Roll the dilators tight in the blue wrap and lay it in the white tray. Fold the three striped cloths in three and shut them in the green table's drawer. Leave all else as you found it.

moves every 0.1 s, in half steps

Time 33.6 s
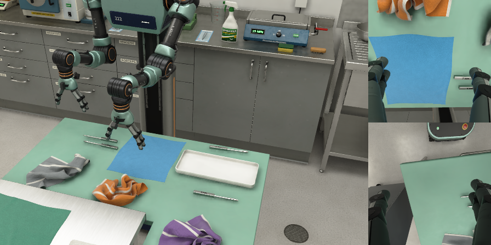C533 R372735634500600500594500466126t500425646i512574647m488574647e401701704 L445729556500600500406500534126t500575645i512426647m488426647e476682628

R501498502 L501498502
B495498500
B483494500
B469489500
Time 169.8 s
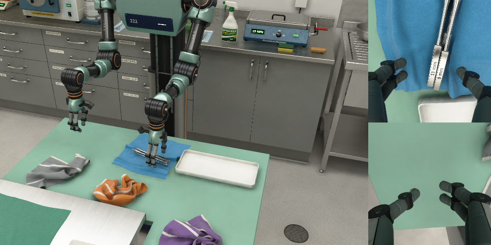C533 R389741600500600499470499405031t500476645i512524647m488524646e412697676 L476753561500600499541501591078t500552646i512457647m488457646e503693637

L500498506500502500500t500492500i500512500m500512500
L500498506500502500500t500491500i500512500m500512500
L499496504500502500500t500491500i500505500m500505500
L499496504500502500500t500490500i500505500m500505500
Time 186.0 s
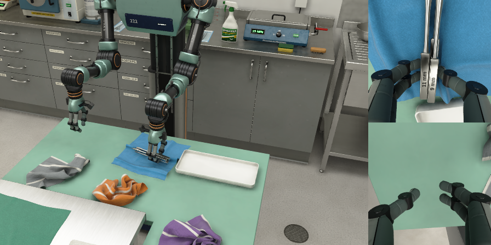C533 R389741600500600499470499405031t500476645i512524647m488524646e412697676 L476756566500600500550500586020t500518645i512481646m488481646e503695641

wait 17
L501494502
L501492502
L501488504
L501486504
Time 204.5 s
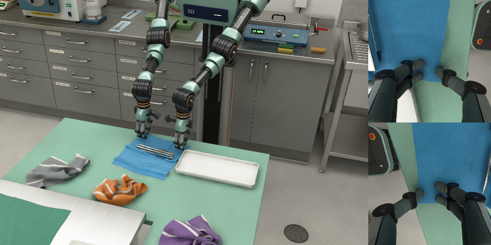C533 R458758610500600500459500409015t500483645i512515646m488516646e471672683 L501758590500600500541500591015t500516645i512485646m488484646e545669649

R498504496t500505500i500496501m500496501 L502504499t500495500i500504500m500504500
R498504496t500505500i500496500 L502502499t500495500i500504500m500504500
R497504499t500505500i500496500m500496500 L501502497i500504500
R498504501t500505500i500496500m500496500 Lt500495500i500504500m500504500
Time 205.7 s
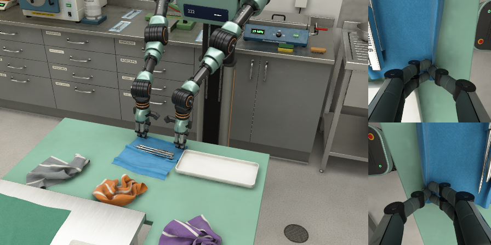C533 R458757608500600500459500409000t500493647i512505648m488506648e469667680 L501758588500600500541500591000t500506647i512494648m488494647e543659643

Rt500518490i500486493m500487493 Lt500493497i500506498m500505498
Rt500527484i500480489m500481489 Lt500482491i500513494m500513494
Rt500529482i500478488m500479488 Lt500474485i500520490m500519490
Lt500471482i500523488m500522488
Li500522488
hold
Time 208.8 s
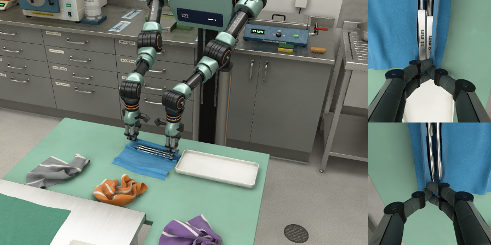C533 R448749588500600501459501409000t500496646i512504647m488504647e463669667 L491749568500600501541499591000t500505646i512496647m488495647e537668633

B520499500
hold
hold
hold
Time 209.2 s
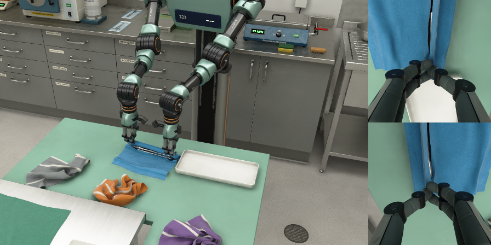C533 R447748587500600500459500409000t500496646i512504647m488504647e462671663 L491748567500600500541500591000t500505646i512496647m488495647e535669630

hold
hold
hold
hold
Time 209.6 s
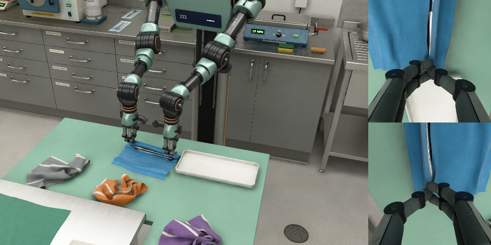C533 R447749586500600501459501409000t500496646i512504647m488504647e461670662 L490749566500600500541500591000t500505646i512496647m488495647e535668629

hold
hold
hold
hold
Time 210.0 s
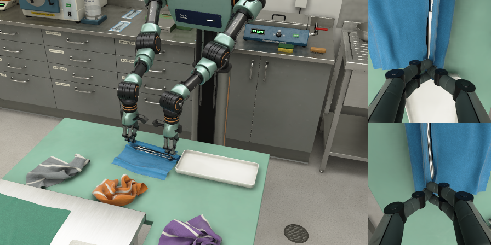C533 R447748587500600500459500409000t500496646i512504647m488504647e462670663 L491749567500600500541500591000t500505646i512496647m488495647e535668629

hold
hold
hold
hold
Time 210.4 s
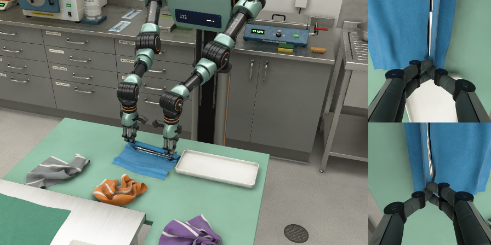C533 R447749586500600500459500409000t500496646i512504647m488504647e462670663 L491749566500600500541500591000t500505646i512496647m488495647e535668629

hold
hold
R501498502498500501500 L501496502498500501500
R499498498496500502500 L500498500496500502500
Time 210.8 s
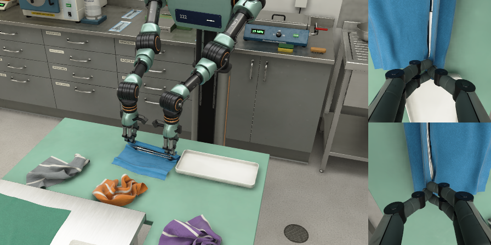C533 R447748586500600500459500409000t500496646i512504647m488504647e462670663 L490749566500600500541500591000t500505646i512496647m488495647e535668629

R497498499495500503500 L500498500495500503500
R497498499495500503500 L502498499495500503500
R499500498493500503500 L502498499493500503500
R498502496493498503500 L500500496493500503500
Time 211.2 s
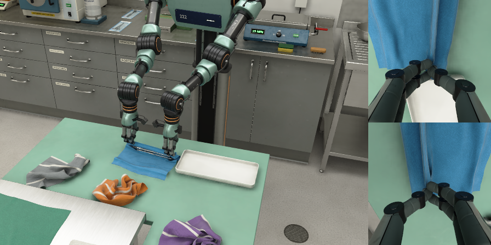C533 R446749585498600495459495409000t500496646i512504647m488504647e462672664 L490749565498600495541506591000t500505646i512496647m488495647e536671632

R498502496493498503500 L498502496493500503500
R496502495493500503500 L498502496493500503500
R498506496493500503500 L498504496493500503500
R498508496493500503500 L498504496493500503500
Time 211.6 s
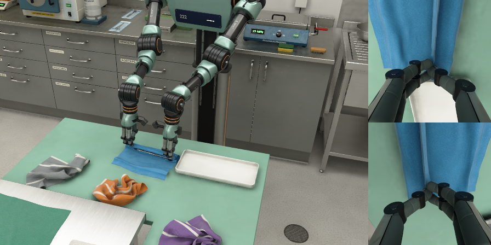C533 R446750583496599490459489409000t500496646i512504647m488504647e463673665 L489750563495599490540511591000t500505646i512496647m488495647e537673633

R499506498493500503500 L499506498494500501500
R498504501 L500504500496500500500
R500502500 L502502499496500502500
R500500500498500501500
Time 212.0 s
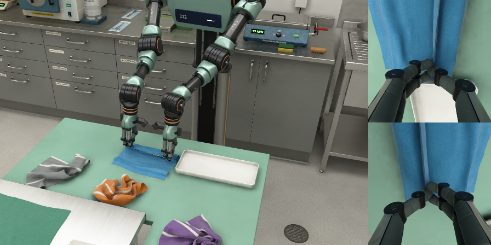C533 R445752582494599488459486410000t500496646i512504647m488504647e463674666 L489752563494599487540514590000t500505646i512496647m488495647e537674634

hold
hold
R500496504
hold
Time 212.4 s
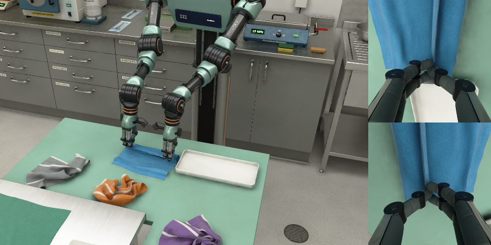C533 R445752582494599487459486410000t500496646i512504647m488504647e463674666 L489752563494599487540514590000t500505646i512496647m488495647e537674634

hold
R502498504 L502498504
R502500504 L500500504
R504502503 L500500504
R503502501 L500500504
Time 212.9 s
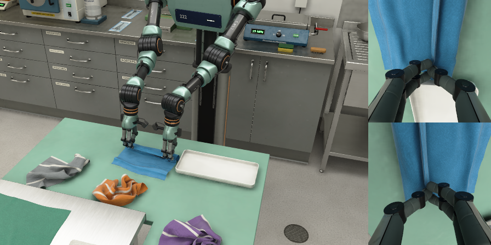C533 R445753582494599487459486410000t500496646i512504647m488504647e463674666 L489752563494599487540514590000t500505646i512496647m488495647e537674634

hold
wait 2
Rt500526484i500480489m500480489 Lt500473483m500521488
R502498504498500501500t500517490i500488493m500488493 L500498504498500501500t500482489i500513493m500513493
R501498502t500498497i500504498m500504498 L501498502t500501497i500497498m500497498
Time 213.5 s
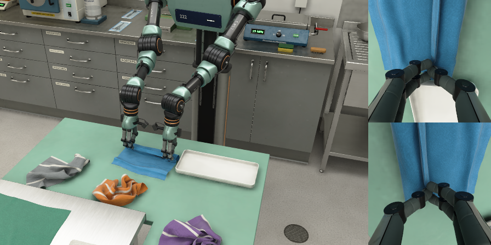C533 R445753582494599487459486410000t500495646i512504647m488504647e463674665 L488752563494599487540514590000t500505646i512496647m488495647e537674634

R500498500498500501500t500485500i500515500m500514500 L500498500496500502500t500514499i500486499m500486499
R499496498496500502500t500482501i500517501m500516501 L499498498t500517500i500483500m500484500
R499498498t500483501i500516501m500514501 L499500498t500517501i500484501m500485501
R499500498t500493500i500507500m500507500 L498498496498500501500t500508501i500493501m500493501
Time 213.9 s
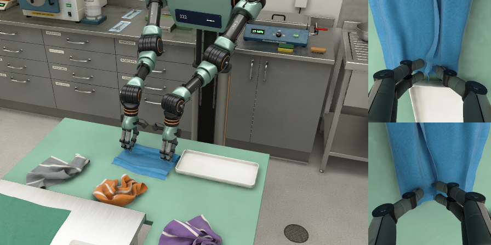C533 R445753581493599485460484410017t500482645i512517647m488516646e464674665 L488753562493599485540516590017t500517645i512484646m488483646e537674634

R498498496497500499500t500499500i500502500m500502500 L500498496496500502500t500504500m500498500
R499498498496500500500i500499500 L501500497t500501500m500501500
R499498498 L499498498498500501500i500501500
L500496500
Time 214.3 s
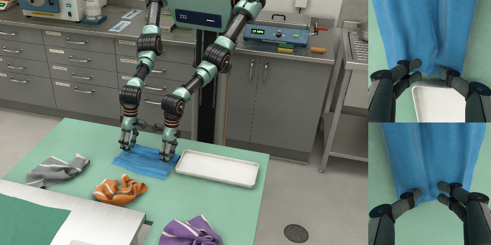C533 R445753579493598483460482410024t500479645i512520646m488520646e463673665 L487753561493598484540518590027t500523645i512479647m488480646e536673633

Lt500499500
hold
Lt500498501
hold
L502496504t500499500
R502492504 L502492504
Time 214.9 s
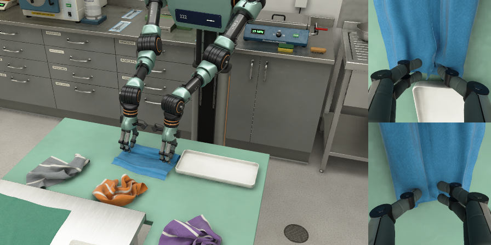C533 R445753579493598483460482410024t500479645i512520646m488520646e463673665 L487753560493598484540518590024t500521646i512480647m488480646e536673633

R499486503 L502486504
R499476503503500501500 L502478504502500499500
R500470504504500500500 L504474503504502498500
R502472504505500497500 L503474501505502497500
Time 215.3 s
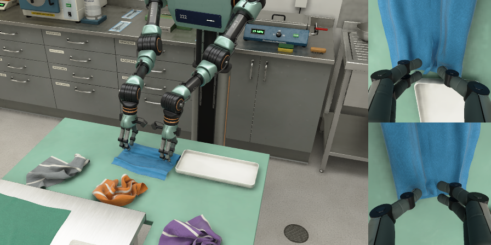C533 R444750579493599485460483410024t500479645i512520646m488520646e463673665 L487750560493599484540517590024t500521645i512480647m488480646e536673633

R503478507507500497500 L506480504507500497500
R504484514509500496500 L508486512509500496500
R508488523511500495500 L512490521511500495500
R511492532511500495500 L515490533511500495500
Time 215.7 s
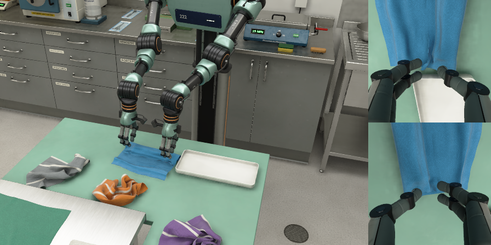C533 R445746581496600491459490409024t500479645i512520646m488520646e463672664 L489747562496600491541510591024t500521645i512480647m488480646e536671632

R514494540511500495500 L519492540511500495500
R516494543509500496500 L520494543509500496500
R513496538507500497500 L518496538507500497500
R511498528506500499500 L514498529505500497500
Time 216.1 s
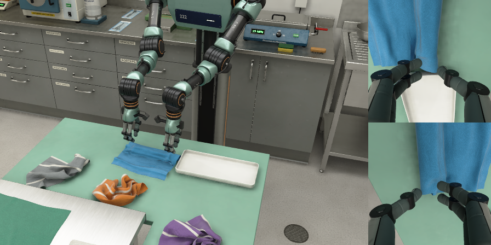C533 R448746589499600498459498409024t500479645i512520646m488520646e465677668 L492746570499600498541502591024t500521645i512480647m488480646e537677637

R507498519504500500500 L510498517504500498500
hold
hold
hold
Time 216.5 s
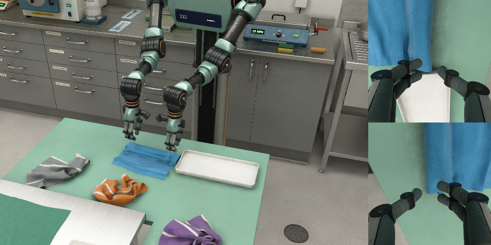C533 R449746591499600500459500409024t500479645i512520646m488520646e466678669 L494746572500600500541500591024t500521645i512480647m488480646e538679639

hold
B501500500
B508500500
B520500500
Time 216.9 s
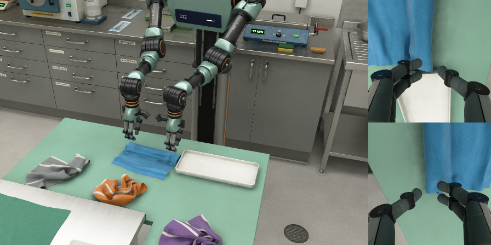C533 R448745590499600499459499409024t500479645i512520646m488520646e466678668 L493745571500600499541501591024t500521645i512480647m488480646e537679638

L499500498 B534500500
B543500500
B549500500
B549500501
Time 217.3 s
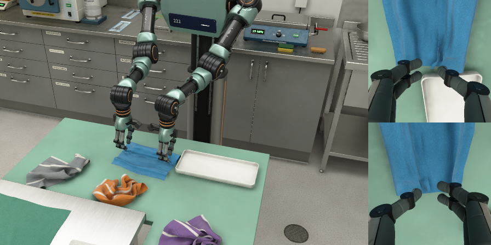C533 R442746575499600500459500409024t500479645i512520646m488520646e459678653 L487746555500600500541500591024t500521645i512480647m488480646e531678622

B546500501
B537500500
B525500500
B512500500
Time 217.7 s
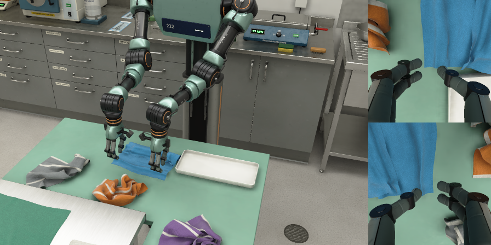C533 R435746559499600500459500409024t500479645i512520646m488520646e453679638 L480746539500600500541500591024t500521645i512480647m488480646e524679608

hold
hold
hold
hold
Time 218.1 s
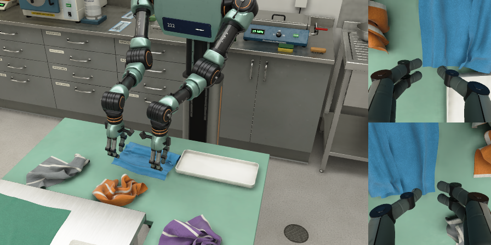C533 R436745560499600500459499409024t500479645i512520646m488520646e453679638 L480745541500600499541501591024t500521645i512480647m488480646e524679608

hold
hold
hold
hold
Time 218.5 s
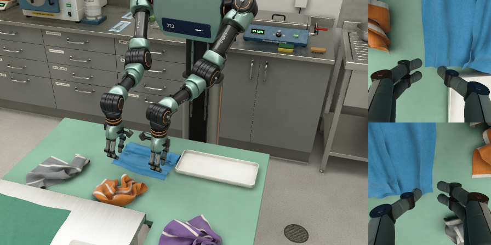C533 R435746559499600500459500409024t500479645i512520646m488520646e453678637 L480746540500600500541500591024t500521645i512480647m488480646e524678607

hold
hold
B498499500
B488494500
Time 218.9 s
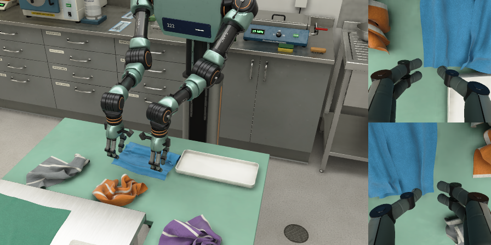C533 R435746560499600500459500409024t500479645i512520646m488520646e453678638 L480746540500600500541500591024t500521645i512480647m488480646e524678607

B474488500
B460481500
B453478500
B450477500
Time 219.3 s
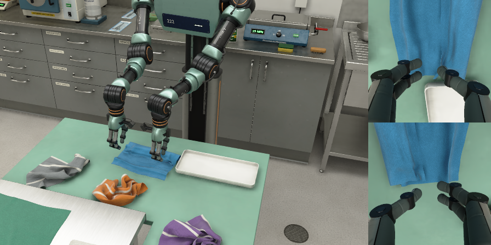C533 R435746579499600500459499409024t500479645i512520646m488520646e453679654 L480746560500600500541500591024t500521645i512480647m488480646e524679624

B456480499
B466484499
B481491500
hold
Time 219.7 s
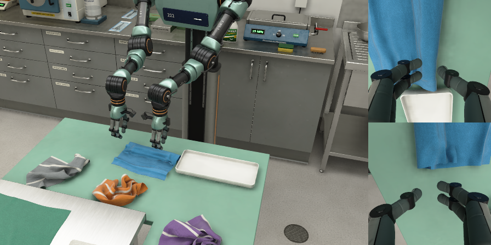C533 R434745594500600499459499409024t500479645i512520646m488520646e451678670 L479745574500600499541501591024t500521645i512480647m488480646e523678639

hold
hold
hold
hold
